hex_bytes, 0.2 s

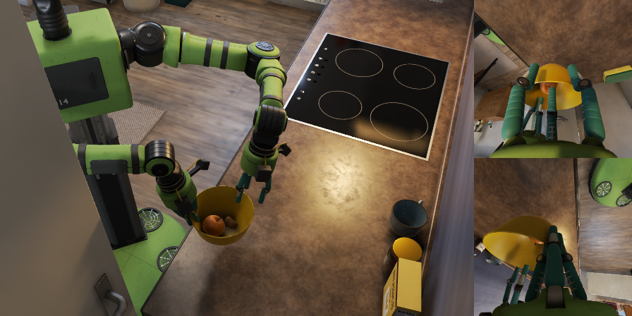R -111 959 665, 24 97 0, -97 23 10, 7. L 30 938 724, -19 97 -16, 91 12 -39, 54. Camera 1095, 0 74 67, 100 0 0

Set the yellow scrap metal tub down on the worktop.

800800800800800800FFF80080589A800800800784
